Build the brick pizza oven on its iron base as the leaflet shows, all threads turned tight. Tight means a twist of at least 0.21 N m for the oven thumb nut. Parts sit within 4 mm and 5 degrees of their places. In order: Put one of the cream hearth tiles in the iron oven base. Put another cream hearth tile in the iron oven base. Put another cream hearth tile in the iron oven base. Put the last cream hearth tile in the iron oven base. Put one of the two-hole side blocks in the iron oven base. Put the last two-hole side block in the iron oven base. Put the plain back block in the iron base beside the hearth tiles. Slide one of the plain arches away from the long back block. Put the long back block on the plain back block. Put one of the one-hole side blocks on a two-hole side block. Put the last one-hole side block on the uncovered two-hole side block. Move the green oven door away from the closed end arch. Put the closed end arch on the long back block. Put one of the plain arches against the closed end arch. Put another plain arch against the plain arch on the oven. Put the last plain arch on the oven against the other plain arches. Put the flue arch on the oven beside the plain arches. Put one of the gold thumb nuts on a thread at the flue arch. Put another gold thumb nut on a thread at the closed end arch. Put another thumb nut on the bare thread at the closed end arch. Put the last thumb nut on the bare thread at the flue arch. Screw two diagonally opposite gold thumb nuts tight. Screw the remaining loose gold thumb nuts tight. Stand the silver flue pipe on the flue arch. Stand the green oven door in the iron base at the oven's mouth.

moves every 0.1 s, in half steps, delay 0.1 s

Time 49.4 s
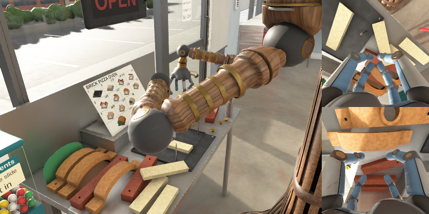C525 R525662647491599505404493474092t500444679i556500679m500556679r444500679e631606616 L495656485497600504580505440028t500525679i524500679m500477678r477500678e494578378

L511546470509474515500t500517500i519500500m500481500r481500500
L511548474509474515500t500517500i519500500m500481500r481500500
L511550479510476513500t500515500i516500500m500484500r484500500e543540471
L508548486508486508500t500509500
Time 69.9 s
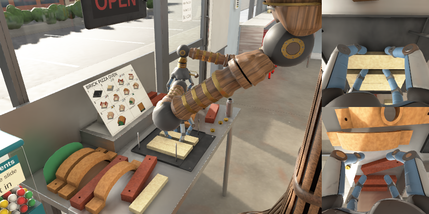C525 R525662647491599505404493474092t500444679i556500679m500556679r444500679e631606616 L517689552497600495596504526082t500552678i551502679m499450678r450499679e503606453

Lt500501500r497501500
Lt500501500i502499500r497501500
Lm500498501
Li501499500
hold
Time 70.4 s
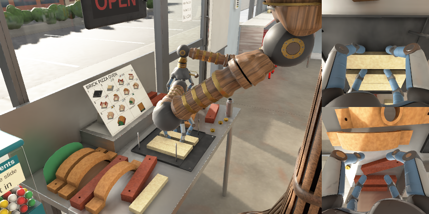C525 R525662647491599505404493474092t500444679i556500679m500556679r444500679e631606616 L517689552497600495596504526090t500555678i555500679m500445679r445500679e503606453

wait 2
L503494499494500504500
L504490502488500508500
L503490503485500509500
L501490503483502508500
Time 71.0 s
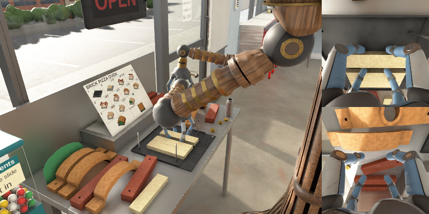C525 R525662647491599505404493474092t500444679i556500679m500556679r444500679e631606616 L518688553493599488596510526090t500555678i555500679m500445679r445500679e504604459

L504490502483502510500
L503490499485500509500e507480549
L499494493491500505500e500484526
L495498487
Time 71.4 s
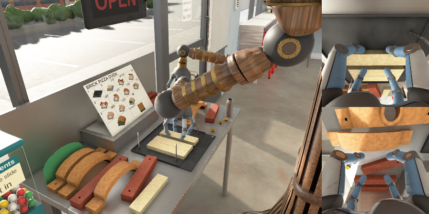C525 R525662647491599505404493474092t500444679i556500679m500556679r444500679e631606616 L518686552487597478596518523090t500555678i555500679m500445679r445500679e504600467

L493498482
L491498481
L490500483i500499500
L492500483
